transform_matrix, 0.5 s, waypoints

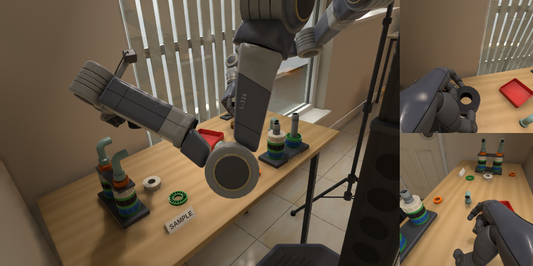R 425 -80 113, -60 0 -80, 0 100 0, 43, tips 15 7 119, 15 87 120, 6 43 74, -10 40 66, -22 39 59. L 411 362 254, 5 -60 -80, -100 -8 0, 31, tips 16 -16 111, 15 -79 114, 6 -45 62, -10 -43 56, -22 -42 51. Base. Camera -208 634 534, 70 -54 -46, -65 -76 -9
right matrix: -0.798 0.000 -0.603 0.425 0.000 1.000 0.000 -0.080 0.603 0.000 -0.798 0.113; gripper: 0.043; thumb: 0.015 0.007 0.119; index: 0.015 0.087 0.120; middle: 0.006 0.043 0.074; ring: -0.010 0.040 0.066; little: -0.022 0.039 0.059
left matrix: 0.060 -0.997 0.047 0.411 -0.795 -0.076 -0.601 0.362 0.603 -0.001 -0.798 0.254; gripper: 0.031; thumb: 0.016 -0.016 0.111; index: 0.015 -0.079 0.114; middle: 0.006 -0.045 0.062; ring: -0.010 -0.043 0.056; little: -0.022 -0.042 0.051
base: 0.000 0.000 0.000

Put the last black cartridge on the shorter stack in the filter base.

right matrix: -0.798 0.001 -0.603 0.424 0.000 1.000 0.000 -0.080 0.603 0.000 -0.798 0.113; little: -0.021 0.038 0.059
left matrix: -0.228 -0.958 -0.171 0.374 -0.764 0.285 -0.579 0.264 0.604 -0.001 -0.797 0.253; gripper: 0.016; thumb: 0.016 -0.025 0.110; index: 0.017 -0.070 0.112; ring: -0.010 -0.044 0.056; little: -0.021 -0.042 0.052
